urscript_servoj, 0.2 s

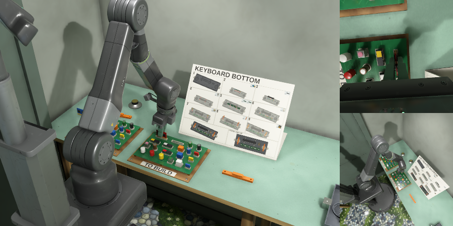R joints -3 48 99 18 33 -102, 484 -5 41, 1 17 -99, 100 -1 0, 5. Torso joints 496. Base. Camera -631 -663 1039, 72 40 -57, 47 -88 -2
servoj([-0.0449, 0.8378, 1.7333, 0.3147, 0.5803, -1.7768])
rq_move(243)
set_torso([0.496])
set_base([0.000, 0.000, 0.0000])

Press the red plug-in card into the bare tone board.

servoj([-0.0465, 0.8310, 1.7399, 0.3146, 0.5791, -1.7753])
rq_move(208)
set_torso([0.495])
set_base([0.000, 0.000, -0.0005])
